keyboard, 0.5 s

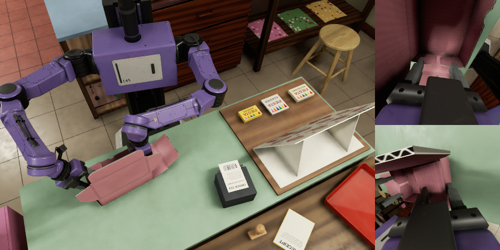R -349 951 423, 45 88 11, -77 45 -44, 49. L -171 956 525, 0 100 -1, -47 1 88, 66. Base. Camera 1031, 0 82 58, 100 1 0

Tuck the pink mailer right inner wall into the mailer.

R> d7 f18 s8 k20 e4 j7 x5
